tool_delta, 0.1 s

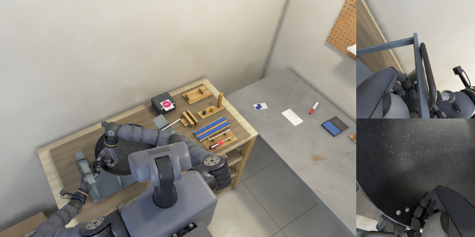R -361 1297 722, -66 50 -55, 56 83 8, 0, tips 17 37 105, 19 56 107, 7 43 69, -10 40 60, -22 39 54. L -366 1303 724, 78 -38 50, 43 -25 -87, 0, tips 18 -37 107, 19 -54 108, 7 -44 65, -10 -41 59, -22 -40 53. Base. Camera 1478, 1 78 62, 100 -2 0

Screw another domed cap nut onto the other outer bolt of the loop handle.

R501500499501502449505t500495501i499506501m499500502r500500503l500501502 L500500501500500500501t500496498i501504498m500500501r500500500l500500501
